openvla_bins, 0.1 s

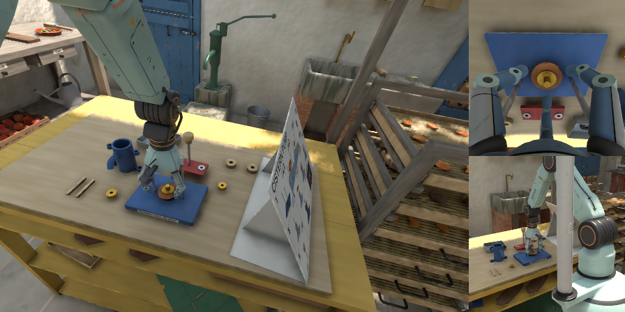R -189 86 620, -12 77 63, -74 -49 46, 69, tips 0 -43 146, 37 21 146, -37 21 146. Base. Camera 547, 11 -77 -63

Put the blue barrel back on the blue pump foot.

130 115 117 128 128 128 125 128 128 128 128 128 128 128 128 128 128 128 128
